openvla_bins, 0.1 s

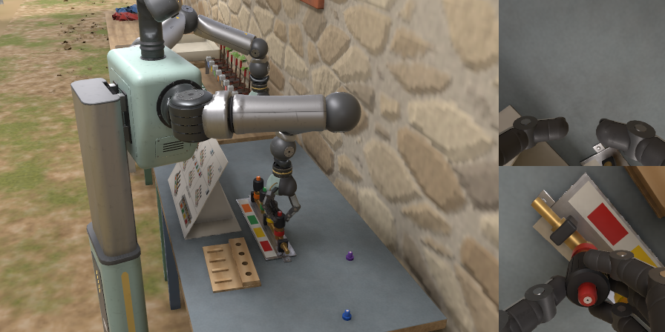R 98 155 1669, 0 90 44, -92 -18 36, 29, tips 0 -20 143, 23 11 143, 0 27 147, -23 12 144. L 40 -157 2097, 1 89 45, 91 17 -37, 20, tips 0 20 129, 23 -102 129, 0 -18 130, -23 -102 129. Base. Camera 1006, 0 -89 -45

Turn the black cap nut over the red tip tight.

128 128 128 128 145 137 28 128 127 129 128 128 128 128 128 128 128 128 128 128 128 128 128 128 128 41 128 128 128 128 128 128 128 128 128 128 128 128 128 128 128
